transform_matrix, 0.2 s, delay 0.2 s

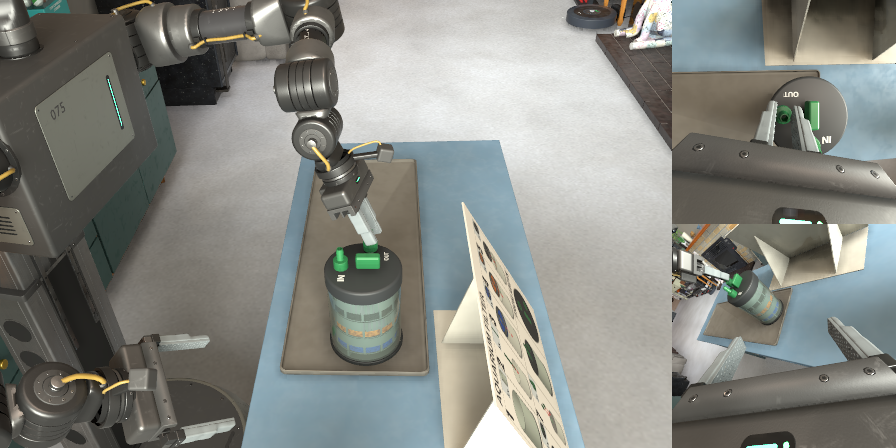R 447 -322 239, 57 66 -49, 55 -75 -37, 110. L 591 47 224, 40 -3 -92, -7 -100 0, 20. Camera 779 -793 901, -23 76 -60, 97 24 -6
right matrix: 0.611 0.545 0.574 0.447 0.050 -0.751 0.659 -0.322 0.790 -0.373 -0.486 0.239; gripper: 0.110
left matrix: 0.914 -0.072 0.399 0.591 -0.067 -0.997 -0.026 0.047 0.399 -0.003 -0.917 0.224; gripper: 0.020

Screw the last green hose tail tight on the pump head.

right matrix: 0.610 0.545 0.575 0.447 0.048 -0.750 0.660 -0.322 0.791 -0.375 -0.483 0.239
left matrix: 0.936 -0.055 0.349 0.589 -0.052 -0.998 -0.018 0.047 0.349 -0.001 -0.937 0.224
